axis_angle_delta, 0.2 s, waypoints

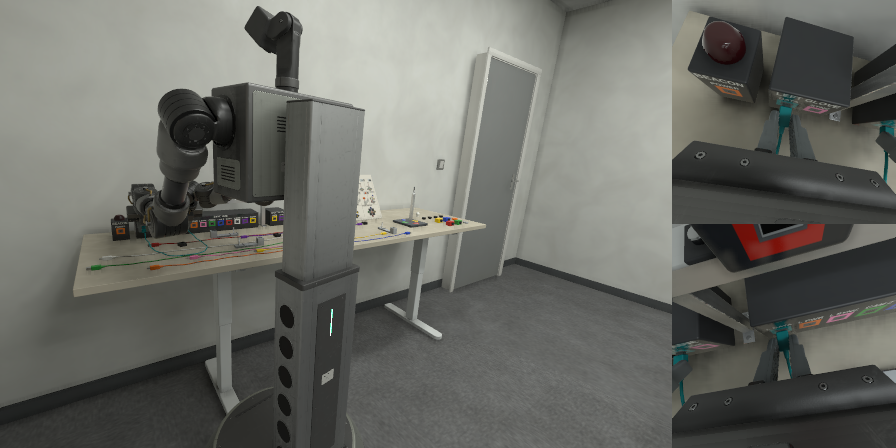R 716 35 52, 60 -11 -79, -18 -98 0, 16. L 742 195 52, 60 -11 -80, -18 -98 0, 16. Base. Camera -708 566 429, 67 -70 -23, -71 -70 6

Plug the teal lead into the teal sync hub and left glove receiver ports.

right position: 1.4 -0.4 0.1; rotation: -0.07 -0.96 -0.26 0.8; gripper: 0.0
left position: 1.5 -0.3 0.2; rotation: -0.10 -0.98 0.17 1.0; gripper: 0.0
